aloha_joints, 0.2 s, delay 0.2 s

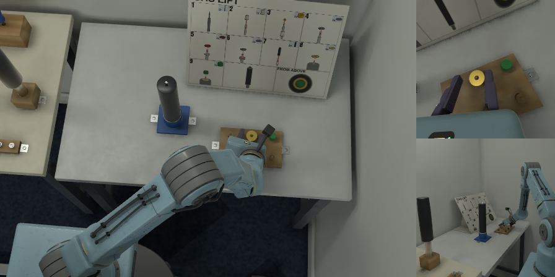R joints 56 48 -1 113 109 50 7, 472 -422 44, 80 -17 -58, -21 -98 0, 44. Torso joints 411. Camera -12 -324 1415, 32 3 -95, 8 -100 0
[0.978, 0.829, -0.011, 1.979, 1.902, 0.872, 0.126, 0.61, 0.411]

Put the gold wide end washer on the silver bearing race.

[0.963, 0.859, -0.016, 1.974, 1.933, 0.889, 0.089, 0.05, 0.411]
